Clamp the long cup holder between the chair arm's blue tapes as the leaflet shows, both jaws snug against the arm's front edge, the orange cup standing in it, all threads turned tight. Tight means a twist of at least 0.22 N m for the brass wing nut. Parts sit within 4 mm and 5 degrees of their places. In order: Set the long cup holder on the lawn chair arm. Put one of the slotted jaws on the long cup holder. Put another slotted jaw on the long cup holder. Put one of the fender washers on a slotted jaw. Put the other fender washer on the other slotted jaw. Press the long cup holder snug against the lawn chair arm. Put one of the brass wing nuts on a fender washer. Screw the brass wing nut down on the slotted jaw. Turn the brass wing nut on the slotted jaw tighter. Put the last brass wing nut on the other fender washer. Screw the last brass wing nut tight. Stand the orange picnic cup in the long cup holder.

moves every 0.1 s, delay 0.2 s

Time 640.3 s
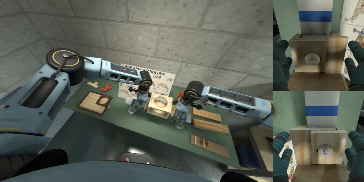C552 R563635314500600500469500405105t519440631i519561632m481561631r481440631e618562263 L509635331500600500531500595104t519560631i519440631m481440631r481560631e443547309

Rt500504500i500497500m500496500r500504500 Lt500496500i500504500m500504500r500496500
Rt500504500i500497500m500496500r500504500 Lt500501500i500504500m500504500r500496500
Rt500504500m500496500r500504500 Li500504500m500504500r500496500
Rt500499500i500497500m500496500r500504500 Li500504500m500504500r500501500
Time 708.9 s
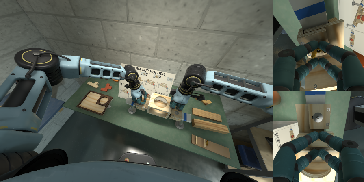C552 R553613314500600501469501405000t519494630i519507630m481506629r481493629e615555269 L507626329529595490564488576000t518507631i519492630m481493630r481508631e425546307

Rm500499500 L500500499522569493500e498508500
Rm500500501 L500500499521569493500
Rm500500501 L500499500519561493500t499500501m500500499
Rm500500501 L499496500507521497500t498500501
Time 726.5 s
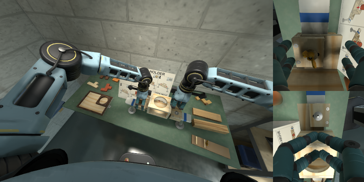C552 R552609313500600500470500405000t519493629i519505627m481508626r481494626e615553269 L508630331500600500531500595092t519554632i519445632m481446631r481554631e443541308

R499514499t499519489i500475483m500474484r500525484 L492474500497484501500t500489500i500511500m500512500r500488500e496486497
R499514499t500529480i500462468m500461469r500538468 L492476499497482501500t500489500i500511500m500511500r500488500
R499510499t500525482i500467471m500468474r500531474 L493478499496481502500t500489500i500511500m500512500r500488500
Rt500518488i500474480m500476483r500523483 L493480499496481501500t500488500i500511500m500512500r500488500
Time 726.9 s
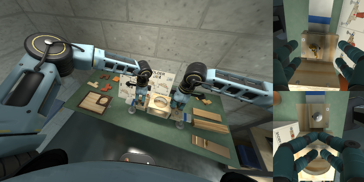C552 R552612313500600500470500405000t519494628i519505627m481507626r481495626e615554269 L506621331499600499519502598067t519541631i519457631m481459631r481540631e440535307

Rt500512493i500482488m500484491r500515491 L494481499496481501500t500488500i500512500m500512500r500488500
Rt500506497i500490494m500493496r500507496 L494482499497481501500t500487500i500512500m500512500r500488500
Rt500500501i500499500m500502502r500498502 L494483500497481501500t500494500i500513500m500512500r500489500
Rt500496502i500505503m500508504r500492504 L494483500497481501500t500494500i500506500m500506500r500495500
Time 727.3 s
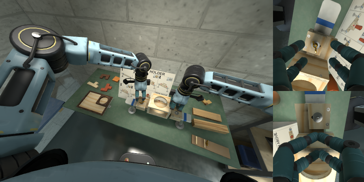C552 R552614313500600500470500405000t519494628i519504626m481506625r481496625e615555269 L504613331499600494495506600041t519527632i519470632m481472631r481527631e438531306

Rm500508504 L494484500496481500500t500496500i500507500m500505500r500496500
L494484499496481500500t500496499i500504499m500504499r500496499
Rt500512494i500485491m500490494r500510494 L494484499496481500500t500492497i500512496m500512496r500488496
R499502499t500524485i500468475m500474480r500526480 L495484499497481499500t500499500i500502500m500501500r500499500
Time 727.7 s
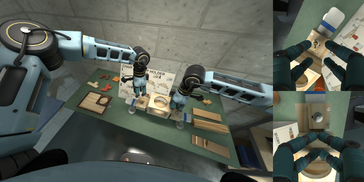C552 R552614314500600500470500405000t519491630i519507628m481508627r481493627e615555269 L502607332500599490471510595022t519518632i519480632m481482631r481518631e436529305

Rt500528480i500463466m500467471r500533470 L495485499497481499500
Rt500521486i500471476m500475481r500525480 L495485498497481499500
Rt500515491i500478484m500483488r500518488 L495488498497482499500
Rt500509496i500486492m500491495r500509495 L497493496497483499500t500501500i500499500
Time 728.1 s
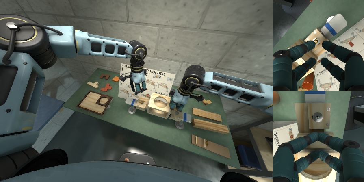C552 R552614313500600500470500405000t519495627i519504626m481505625r481496625e615555269 L501602331504599486450514585012t519514631i519486631m481487630r481513630e433526304

Rt500502499i500495497m500499500r500501500 L499501496497483499500
Rt500496502i500504502m500508504r500492504 L502507496497482498500
Rt500496502i500505502m500509504r500492504 L503512497497482498500
Rm500508504 L503515498497482498500
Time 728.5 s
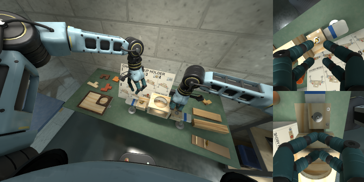C552 R552614313500600500470500405000t519494628i519504626m481506625r481495625e615555269 L500599331509598484432517572016t519516631i519484631m481484631r481516631e430525303

Rt500505498i500494497m500497500r500503499 L503516498497481498500
Rt500519490i500475484m500479488r500521488 L504516497498481498500
Rt500529480i500462468m500466473r500534472 L504516497498481498500
Rt500525483i500467472m500469475r500531475 L504517497498481497500
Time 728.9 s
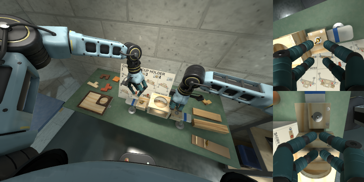C552 R552614313500600500470500405001t519491630i519508628m481509627r481492627e615555269 L501604330514598483418521554016t519516631i519484631m481484631r481516631e430527304

Rt500518488i500474481m500477484r500523484 L504517497498481497500e500502501
Rt500513493i500482488m500485491r500515491 L504519497498481497500
Rt500506497i500490495m500493497r500507497 L505520496499481497500
Rt500500501i500499500m500502502r500497502 L506522496499481497500
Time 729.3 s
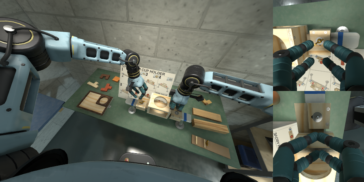C552 R552614313500600500470500405000t519494628i519504626m481506625r481496625e615555269 L503610329521597485409525532016t519516631i519484631m481484631r481516631e429528304

Rt500496502i500505503m500508504r500492504 L506523496499484497500
Ri500505502r500492503 L506522497499487497500
Rr500493503 L504515497500492498500
Rt500512494i500485491m500490494r500510494 L502507498
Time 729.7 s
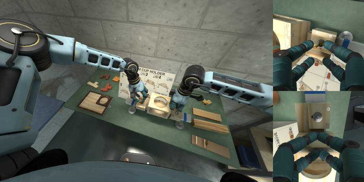C552 R552614313500600500470500405000t519492630i519505627m481507626r481494626e615555269 L506618329527596489405529510016t519516631i519484631m481484631r481516631e430529305

Rt500524485i500468476m500474481r500527480
Rt500528479i500463467m500466471r500535470
Rt500521486i500471477m500474481r500526480
Rt500515491i500478485m500482488r500518488 L499499499
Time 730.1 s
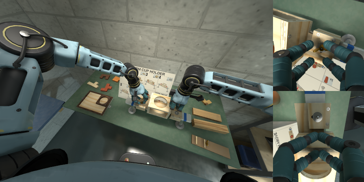C552 R552614313500600500470500405000t519494628i519504626m481506625r481495625e615555269 L507622328530595491405530503016t519516631i519484631m481484631r481516631e431530305

Rt500509495i500486491m500490494r500510494
Rt500502499i500495498m500499500r500501500
Rt500496502i500505502m500508504r500492504
Rm500508504r500492504
Ri500505502
Rt500504499i500496499m500499501r500501501 Lt500496500i500502500m500503500r500497500
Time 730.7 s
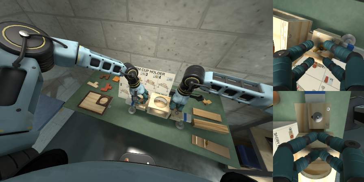C552 R552614313500600500470500405000t519492629i519506627m481508626r481494626e615555269 L507622328530595491405530504016t519516631i519484631m481484631r481516631e431530305

Rt500518491i500476486m500481489r500519489 Lt500492500i500505500m500505500r500495500
Rt500528481i500463470m500467475r500533474 Lt500492499
Rt500526481i500465469m500467473r500533472 Lt500494499i500505499m500505499r500495499
Rt500520487i500472478m500475482r500525481 Li500506499m500506499r500494499
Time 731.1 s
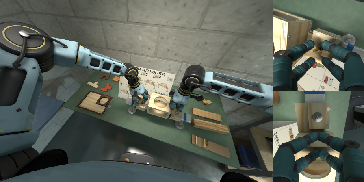C552 R552614313500600500470500405000t519494628i519504627m481506626r481495626e615555269 L507622328530595491405530504009t519511631i519486631m481487631r481513631e431530305

Rt500514492i500479486m500482489r500517489
Rt500508496i500488492m500491495r500509495
Rt500502499i500497498m500499500r500501500
Rt500496502i500505502m500508504r500492504
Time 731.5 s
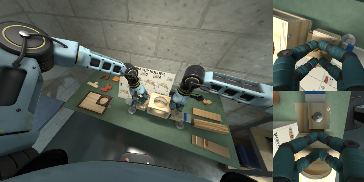C552 R552614313500600500470500405000t519494628i519504626m481506625r481496626e615555269 L507622328530595491405530504000t519507630i519492630m481493630r481507630e431530305

Ri500505502m500508504r500492504
hold
Rt500508496i500490495m500496497r500505497
Rt500521488i500472481m500478485r500522484
Rt500529479i500461467m500466471r500534470
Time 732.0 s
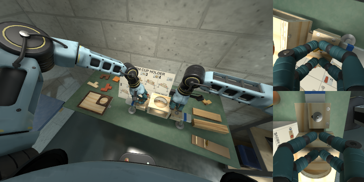C552 R552614314500600500470500405002t519490630i519508628m481508627r481493627e615555269 L507622328530595491405530504000t519507630i519492630m481493631r481507630e431530305

Rt500523484i500468474m500471478r500528477
Rt500517489i500476482m500479486r500520486
Rt500511494i500484490m500487493r500512493 L499500499
Rt500505498i500492496m500496499r500504499 L500503500
Rt500499501i500501501m500505503r500495503 L501507500
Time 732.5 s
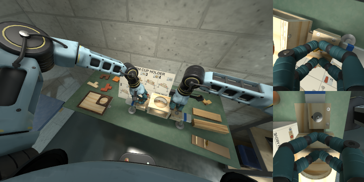C552 R552614313500600500470500405000t519494628i519504626m481506625r481496625e615555269 L507622328530595491405530504000t519507630i519492630m481493631r481507630e431530305

Rt500496502i500505502m500509504r500492504 L501509500
Ri500505502 L500510499501503500500
Rm500507503 L500509499506518498500
Rt500512494i500484491m500488494r500512494 L500507500511535496500
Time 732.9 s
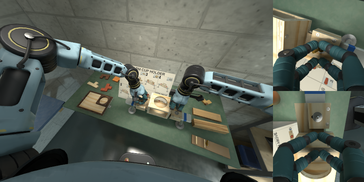C552 R552614313500600500470500405000t519491630i519507627m481508626r481493626e615555269 L507624328530595490405530504000t519507630i519492630m481493631r481507630e432531306

Rt500524485i500468476m500472481r500528480 L499504500515547495500
Rt500528479i500463467m500464471r500535470 L499502499516551495500
Rt500521486i500471477m500473480r500527480 L499500499516552495500
Rt500515491i500479485m500481488r500519487 L500500499516552495500
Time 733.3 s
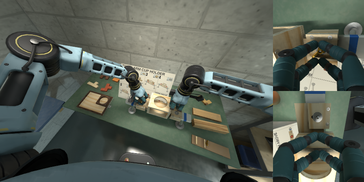C552 R552614313500600500470500405000t519494628i519504626m481506625r481496625e615555269 L507627328530595490417530546000t519507630i519492630m481493631r481507630e431535307

Rt500509495i500487492m500489494r500511494 L500500499516552494500t500500501m500502499
Rt500503499i500495498m500498499r500502499 L499500499516551494500t499500501
Rt500496502i500505503m500507504r500493504 L499500499515547495500
Rt500496502i500505503m500508504r500492504 L500500499514543496500m500502499
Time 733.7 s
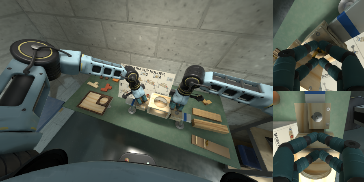C552 R552614313500600500470500405000t519494628i519504626m481506625r481496625e615555269 L507627328529595490465520591000t519507631i519492631m481493630r481507630e428540307

L500500499512539496500
Rt500505498i500494497m500499499r500501499 L500500499512538496500t499500499
Rt500519490i500475484m500480488r500520487 L500500499512537496500
Rt500529480i500462468m500467473r500533472 L500500499512538496500t499500498
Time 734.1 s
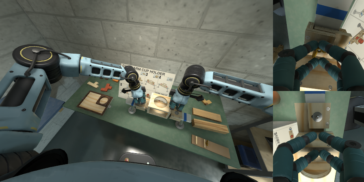C552 R552614314500600500470500405002t519490630i519508628m481509627r481493627e615555270 L507627329529595490517505598000t519507631i519492631m481494630r481508631e426543307

Rt500525483i500467472m500470476r500530475 L500500499512538496500e499503500
Rt500519488i500474480m500478484r500522484 L500500500512538496500
Rt500513493i500482488m500485491r500514491 L500500500512537496500t500502502m500496502
Rt500507497i500490494m500494497r500506497 L500501500511535496500t500505504m500493503
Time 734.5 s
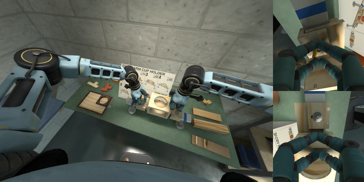C552 R552614313500600500470500405000t519494628i519503626m481506625r481496625e615555270 L507627328529595490559490580000t519505629i519492631m481496629r481509631e425545307

Rt500500501i500499500m500503502r500497502 L500501500508525498500t499507506m500490504
Rt500496502i500505502m500509504r500491504 Lt497511506i500503499m500487505
Ri500505502r500492504 Lt496515506m500485506
Rm500507503 Lt494518505m500483506
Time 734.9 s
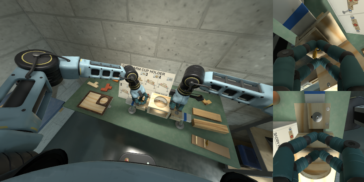C552 R552614314500600500470500405000t519493629i519505627m481507626r481494626e615555270 L507626329529595491583479552000t520503630i519490631m481497629r481510631e425547308

Rt500512494i500485491m500488494r500512494
Rt500524485i500468476m500472481r500528480
Rt500528479i500463467m500464471r500536470
Rt500521485i500470476m500472479r500527479 Lt501502497m500494502
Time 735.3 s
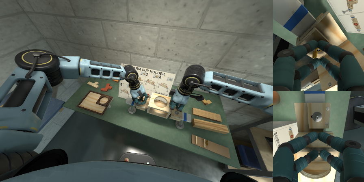C552 R552614314500600500470500405000t519494629i519505626m481507626r481495626e615555270 L507626329529595490584480551000t518506632i519491631m481497629r481510631e425547308

Rt500515490i500478484m500480487r500520486 Lt501503496m500491503
Rt500509495i500486491m500488493r500512493 L502502500501501499500t501504495m500488504
Rt500503499i500495497m500497499r500503499 Lm500486505
Rt500497502i500504502m500506503r500494503 Lt500505501m500485505
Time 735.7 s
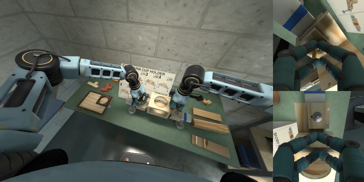C552 R552614314500600500470500405000t519494628i519504625m481506625r481496625e615555270 L507626329529595490584480550000t519506628i519492631m481496629r481509631e425547307

Rt500496502i500506503m500508504r500492504 L499502499499497500500t500505506m500485505
L499502499496487501500
Rt500507497i500490496m500495498r500504498 L499502499493476503500
Rt500521488i500472481m500478485r500522484 L499500498491470504500m500502500
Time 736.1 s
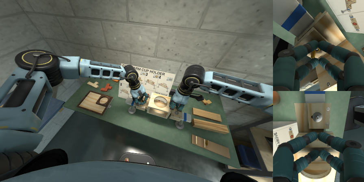C552 R552614314500600500470500405001t519491630i519507627m481508627r481493627e615555270 L508626329530595491583479552000t520507628i519493630m481493630r481508631e425547307

Rt500530479i500461466m500466471r500534470 L500496499491471503500t500503502m500511496
Rt500524484i500468474m500471478r500528477 L500490499493477502500m500516494
Rt500518489i500476482m500479486r500521485 L499486499495485501500
Rt500512494i500484490m500487493r500513493 L499484498497492501500
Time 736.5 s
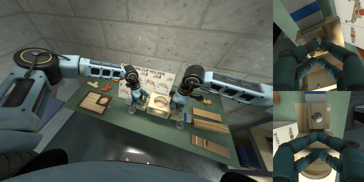C552 R552614313500600500470500405000t519494628i519503626m481505625r481496625e615555269 L507626328529595491561489578002t519512632i519493630m481492631r481507630e425545307

Rt500505497i500492495m500496498r500504498 L499486498
Rt500499501i500502501m500505503r500495503
Rt500496502i500506502m500509504r500492504
Ri500505502m500508504r500492504
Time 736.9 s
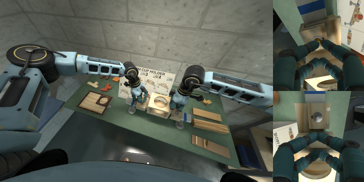C552 R552614313500600500470500405000t519493628i519504626m481506625r481495625e615555269 L507621328529595491553492584003t519512633i519493630m481496629r481509631e424543307

Rt500499500i500501500m500505502r500495502
Rt500514492i500481489m500485492r500515491
Rt500526483i500466474m500470478r500530477
Rt500527480i500464468m500466471r500534471
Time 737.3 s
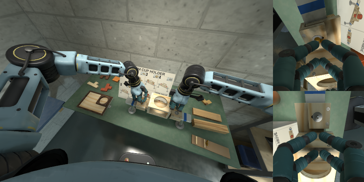C552 R552614313500600500470500405001t519491630i519508627m481509627r481492627e615555269 L507620329529595490553492584003t519512633i519493630m481496629r481509631e424542307

Rt500521486i500472477m500474480r500526480
Rt500515491i500480486m500482488r500518488
Rt500509495i500488492m500490494r500510494
Rt500503499i500496498m500499500r500501500
Rt500497502i500505503m500508504r500492504
Rt500496502i500506503m500508504r500492504
hold
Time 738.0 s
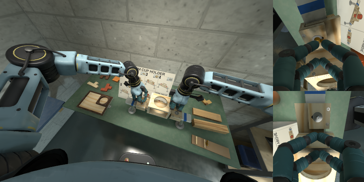C552 R552614313500600500470500405000t519493628i519504626m481507625r481495625e615555269 L507620328529595490553492584003t519512633i519493630m481496629r481509631e424542306

Rt500505498i500494497m500497499r500503499
Rt500519490i500475484m500479488r500521487
Rt500529480i500462468m500466473r500534472
Rt500525483i500467472m500469476r500531475
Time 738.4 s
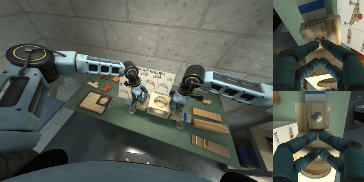C552 R552614313500600500470500405000t519492629i519506627m481508626r481493626e615555269 L507620329529595490553492584003t519512633i519493630m481496629r481509631e424542307

Rt500518488i500474481m500477484r500523483
Rt500513493i500482489m500485491r500515491
Rt500506497i500491495m500493497r500507497
Rt500500501i500499500m500502501r500497501
Rt500496502i500505503m500508504r500492504
Rr500492504
Rm500507503r500493503
Rt500512494i500485491m500490494r500510494
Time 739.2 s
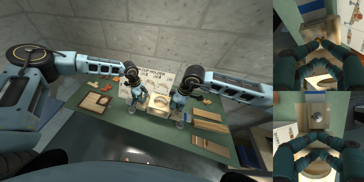C552 R552614313500600500470500405000t519492629i519505627m481507626r481494626e615555269 L507620328529595490553492584003t519512633i519493630m481496629r481509631e424542307

Rt500524485i500468476m500474481r500526480
Rt500528480i500463466m500466471r500534470
Rt500522485i500469474m500472479r500528478
Rt500516490i500476482m500480487r500520486
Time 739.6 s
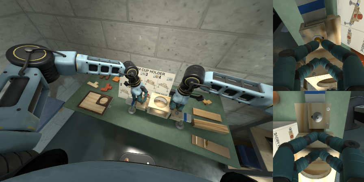C552 R552614313500600500470500405000t519494628i519504627m481506625r481495625e615555269 L507620328529595490553492584003t519512633i519493630m481496629r481509631e424542307

Rt500510494i500484489m500488493r500512493
Rt500504498i500493496m500496499r500504499
Rt500498501i500502501m500505503r500495503
Rt500496502i500506502m500509504r500492504
Ri500505502m500508504r500492504
Rt500500501i500501501m500505503r500495503
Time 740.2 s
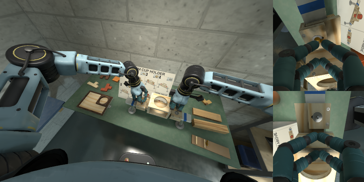C552 R552614313500600500470500405000t519493628i519505626m481507626r481495626e615555269 L507620328529595490553492584003t519512633i519493630m481496629r481509631e424542307

Rt500514493i500481489m500485492r500515492
Rt500526483i500465473m500470477r500530477
Rt500527480i500465468m500466472r500534471
Rt500520487i500473479m500475482r500525481
